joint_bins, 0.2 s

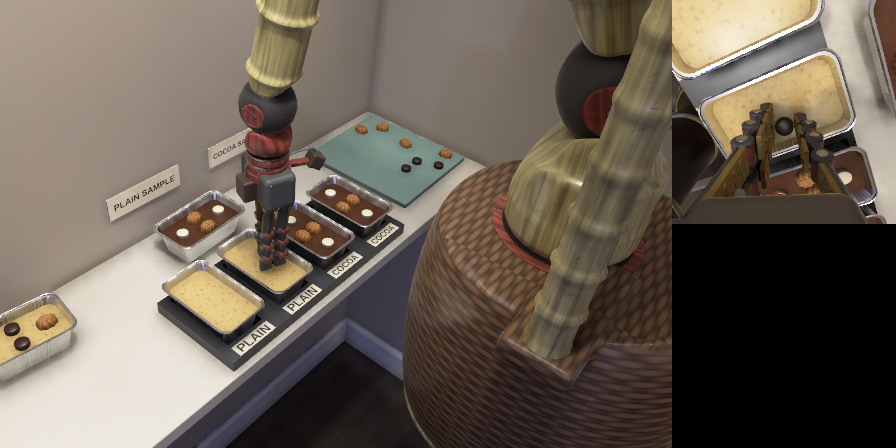R joints -12 20 51 97 0 12 -58, 454 92 65, 0 0 -100, 94 -34 0, 23. Torso joints 426. Base. Camera -101 669 796, 45 -62 -64, -77 -63 7

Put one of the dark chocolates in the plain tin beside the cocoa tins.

128 128 128 128 128 128 128 68 128 128 128 128
